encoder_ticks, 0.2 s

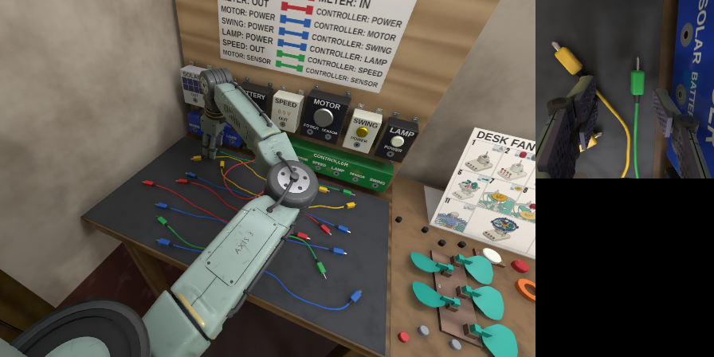R joints 20 97 -79 77 94 -88 -33, 823 234 36, 14 19 -97, 99 0 15, 55. Torso joints 580. Base. Camera 252 -149 523, 70 22 -68, 37 -93 8
2281,3154,1144,2928,3114,1046,1675,55,580,0,0,2048

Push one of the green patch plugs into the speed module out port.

2280,3147,1140,2930,3107,1052,1677,55,580,0,0,2048
